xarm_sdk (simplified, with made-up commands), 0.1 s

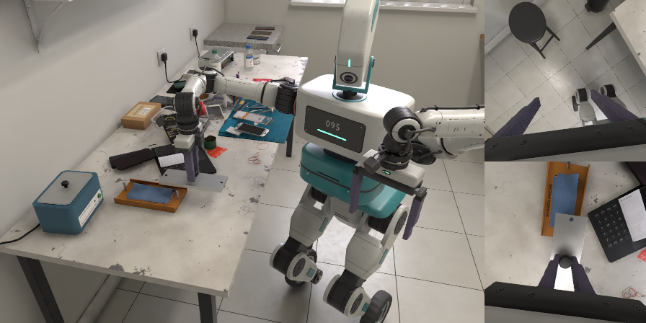R 429 -334 104, -1 1 -100, -88 -48 1, 29. L 351 267 210, 0 0 -100, 0 -100 0, 128. Base. Camera 1107 525 854, -61 -57 -54, -68 73 -1
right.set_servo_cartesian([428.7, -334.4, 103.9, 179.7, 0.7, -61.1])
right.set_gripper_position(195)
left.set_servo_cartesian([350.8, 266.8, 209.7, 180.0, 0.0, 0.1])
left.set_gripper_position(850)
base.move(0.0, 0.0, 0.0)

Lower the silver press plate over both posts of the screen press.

right.set_servo_cartesian([461.1, -373.7, 105.9, 179.9, 0.1, -61.2])
right.set_gripper_position(65)
left.set_servo_cartesian([350.6, 267.0, 210.1, 180.0, 0.0, 0.1])
base.move(0.1, 0.0, 0.0)
